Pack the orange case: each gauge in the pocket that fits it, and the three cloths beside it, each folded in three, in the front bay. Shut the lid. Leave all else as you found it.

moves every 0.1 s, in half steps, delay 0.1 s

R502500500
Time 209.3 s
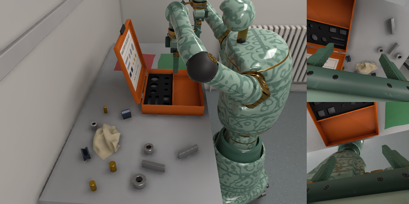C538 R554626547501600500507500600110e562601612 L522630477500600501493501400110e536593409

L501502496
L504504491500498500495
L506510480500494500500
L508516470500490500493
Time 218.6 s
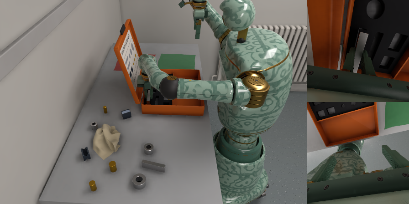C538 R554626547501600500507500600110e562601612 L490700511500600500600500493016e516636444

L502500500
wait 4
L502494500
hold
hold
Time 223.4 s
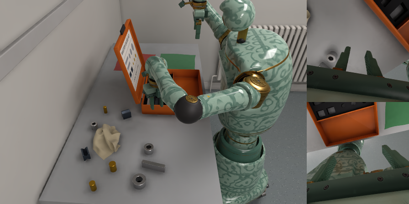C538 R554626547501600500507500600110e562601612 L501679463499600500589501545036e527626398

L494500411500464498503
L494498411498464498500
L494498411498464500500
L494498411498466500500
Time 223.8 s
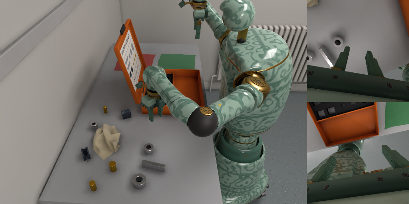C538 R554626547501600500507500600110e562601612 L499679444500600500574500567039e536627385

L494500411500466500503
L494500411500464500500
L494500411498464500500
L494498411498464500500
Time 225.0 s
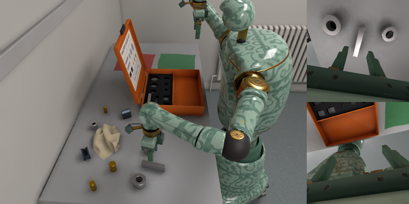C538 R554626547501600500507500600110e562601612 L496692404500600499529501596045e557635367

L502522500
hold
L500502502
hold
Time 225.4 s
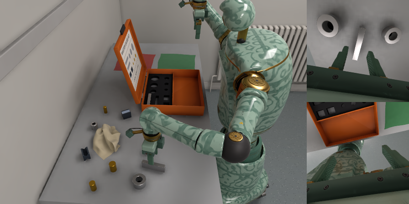C538 R554626547501600500507500600110e562601612 L496696404500600500529500596045e557637367

hold
L500502500
L502508500500500500496
L502518500
L502526500500498500491
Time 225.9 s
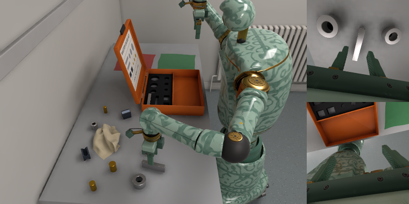C538 R554626547501600500507500600110e562601612 L496697404500600500529500596045e557637367

L502534502
L502538502500500502497
L502538502
L500530502
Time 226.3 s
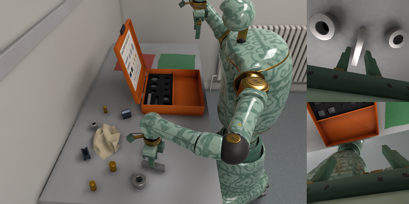C538 R554626547501600500507500600110e562601612 L496704405500600500528500596033e557640367

L500520502
L502512500
hold
hold
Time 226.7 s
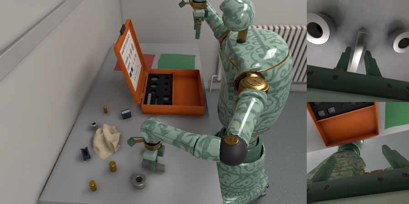C538 R554626547501600500507500600110e562601612 L496709405500600500528500596033e556641368

L500500500
hold
L500498500500500500467
L502498500
hold
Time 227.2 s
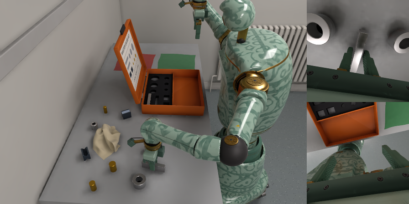C538 R554626547501600500507500600110e562601612 L496710405500600500528500596015e556641368

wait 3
L500494502
L500486502
L500474502
L500462502
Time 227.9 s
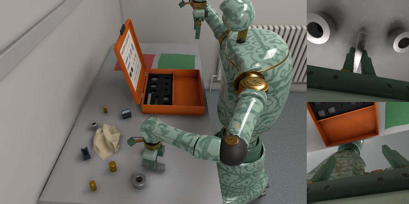C538 R554626547501600500507500600110e562601612 L496708405500600500528500596016e557641368

L500448502
L501438504
L502434508500502500500
L503434516500504500500
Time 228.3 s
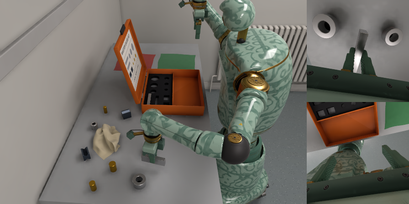C538 R554626547501600500507500600110e562601612 L496698405500600500528500596016e557638367

L502442530500510500500e489474506
L502454542500518500500
L503468556500524500500
L506480568500530500500
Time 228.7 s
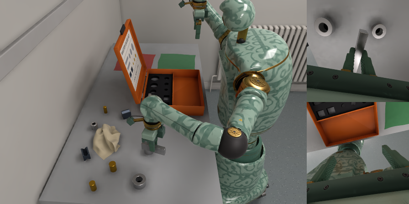C538 R554626547501600500507500600110e562601612 L497687412500600500537500593016e555634368

L507490576500534500500
L508494580500534500500
L508494580502534500500
L508494580502536500500
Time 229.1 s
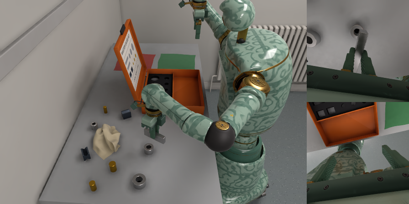C538 R554626547501600500507500600110e562601612 L498686428500600499558501581016e547632374

L508494580500536500500
L508494580500534500500
L506494580500534500500
L506494580502536500500
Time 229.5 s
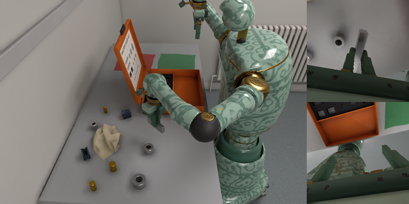C538 R554626547501600500507500600110e562601612 L499685445500600500577500564016e538631382

L508494580502536500500
L508494580500536500500
L508494580500534500500
L506494580500534500500
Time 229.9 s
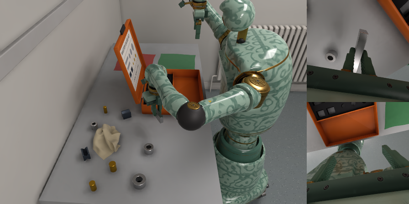C538 R554626547501600500507500600110e562601612 L501685462500600499591500541016e529630394

L506494578502534500500
L508494578502536500500
L508494580500536500500
L506494580500534502500
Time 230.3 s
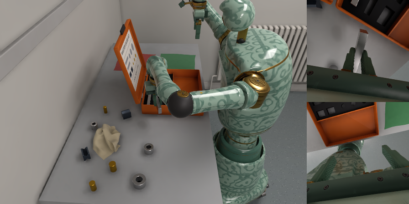C538 R554626547501600500507500600110e562601612 L502684479501600500599499517016e522628408

L504498579502530502500
L501504577502526500500
L497512576500518500500
L494520573500510500500
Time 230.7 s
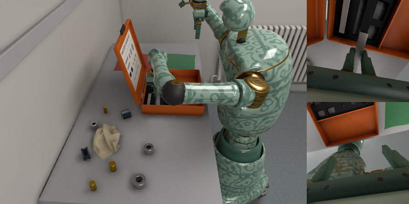C538 R554626547501600500507500600110e562601612 L503685495501600500600499496016e517627423

L493528565
L490532553
L493534534
L495534517
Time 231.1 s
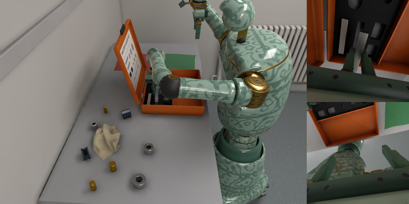C538 R554626547501600500507500600110e562601612 L501692508501600499600499493016e516631437

L499532506
L500528502
L502522500
L502514498
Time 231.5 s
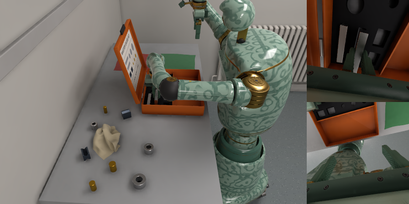C538 R554626547501600500507500600110e562601612 L500699510501600500600499493016e515635440

L502504498500500502500
hold
hold
hold
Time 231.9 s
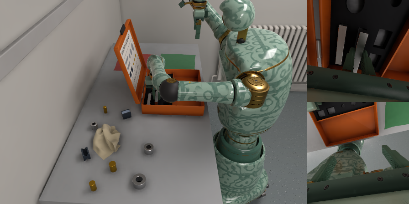C538 R554626547501600500507500600110e562601612 L500701510500600500600500493016e515637440

L500498500
L500500502
L502504502
L502506502
L502508500
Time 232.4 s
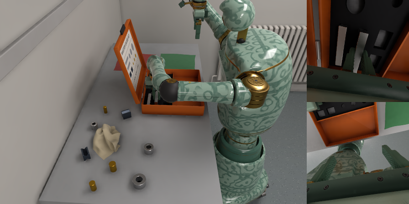C538 R554626547501600500507500600110e562601612 L500702510500600500600500493016e515637440

L502508500
L502508500
L500508500
L500504500
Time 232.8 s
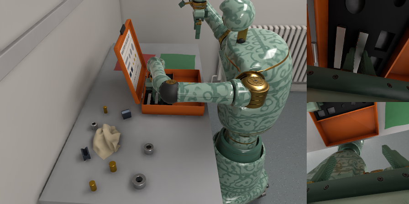C538 R554626547501600500507500600110e562601612 L500704510500600500600500493016e515639440

L502502500
hold
hold
hold
L500498500500500500510
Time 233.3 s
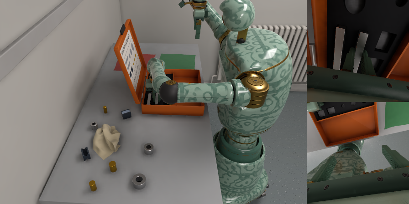C538 R554626547501600500507500600110e562601612 L500705510500600500600500493016e515640441

L500498500500500500508
hold
hold
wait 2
L502494500
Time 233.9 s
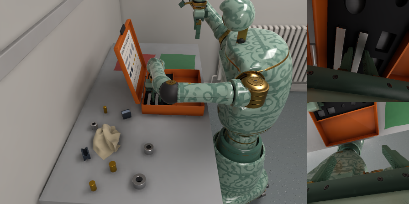C538 R554626547501600500507500600110e562601612 L500705510500600500600500493024e515639441

L502488500
L502476500
L502466500
L502456498
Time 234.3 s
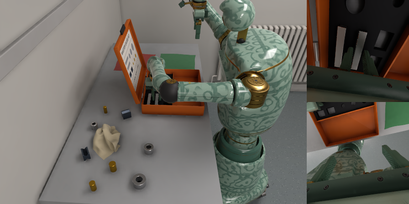C538 R554626547501600500507500600110e562601612 L500702510500600500600500493024e515638440

L500450492502500500503
L496450478504496501500
L494456462506492501504
L491466445508488500500
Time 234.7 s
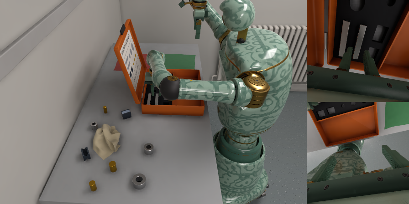C538 R554626547501600500507500600110e562601612 L500692507500600502600501495031e515632437

L488474433510484500505
L489478425510482500500
L489480425510482500504
L487480425510484500500
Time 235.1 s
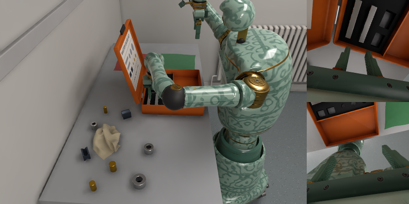C538 R554626547501600500507500600110e562601612 L498687493498600509600501506040e517631421

L485480427513484502504
L481482435513482502500
L474486442513482502505
L461490457515484503500
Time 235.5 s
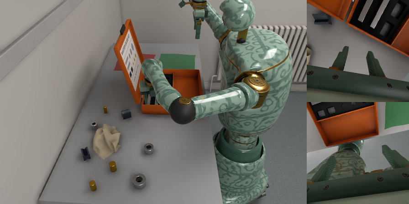C538 R554626547501600500507500600110e562601612 L494683478496598518598501519049e523632403

L449494472517484505506
L438496486520484506500
L428500496522484508505
L424504505522484508500
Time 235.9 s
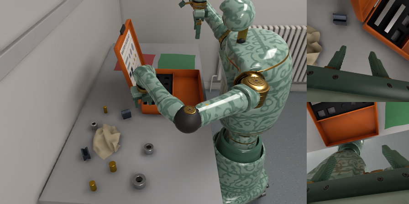C538 R554626547501600500507500600110e562601612 L482682473490595530595501530060e526635396

L425510511520486508500
L436522517516488507500
L451534522513492505500
L468542525
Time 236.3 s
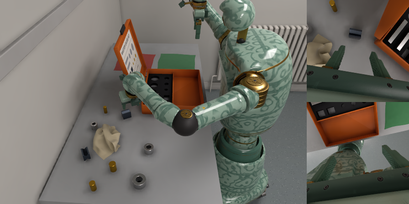C538 R554626547501600500507500600110e562601612 L468685475483590541592500539060e525641399

L480544524503498504503
L490540522
L493534518
L496524511
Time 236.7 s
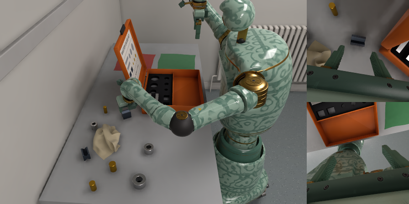C538 R554626547501600500507500600110e562601612 L463694480481588543591500541063e523647403

L498514509
hold
hold
hold
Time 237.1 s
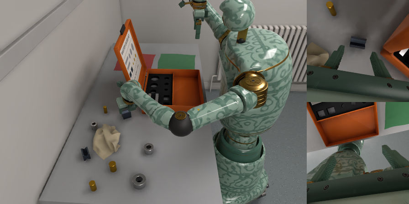C538 R554626547501600500507500600110e562601612 L463697482480588543591501541063e522649405

L500502502
L499508504500500500497
L498516509500498500500
L494524511
L493530516500498500500
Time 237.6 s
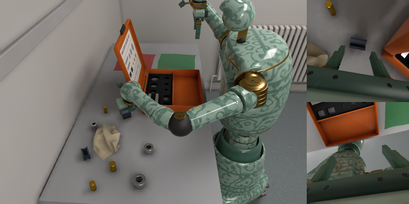C538 R554626547501600500507500600110e562601612 L462700483480588543591500541060e522650406

L493534518500498500497
L493532518500498500500
L493528516500498500500
L496518511
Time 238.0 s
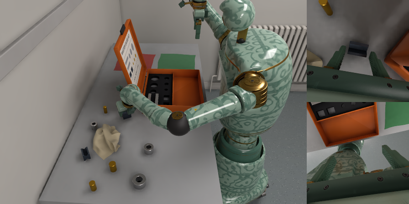C538 R554626547501600500507500600110e562601612 L460707486480588542591500542057e521653410

L497512507
hold
hold
hold
